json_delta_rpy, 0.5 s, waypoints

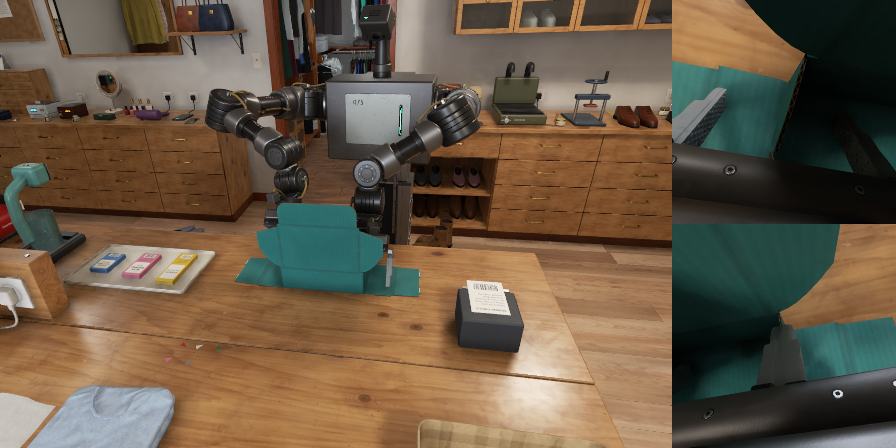R 648 -149 80, 68 7 -73, 11 -99 0, 0. L 622 62 19, 51 5 -86, 9 -100 0, 107. Base. Camera 1479 243 638, -85 -25 -46, -27 96 -3

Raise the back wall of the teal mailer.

{"right": {"position": {"x": 2.4, "y": -0.5, "z": -9.0}, "rotation": {"roll": -0.2, "pitch": 0.8, "yaw": 0.0}}, "left": {"position": {"x": 0.4, "y": -1.3, "z": -7.3}, "rotation": {"roll": 0.1, "pitch": 0.0, "yaw": -0.1}, "grip": 0.21}, "base": {"forward": 0.1, "left": 0.0, "turn_left": 0.0}}
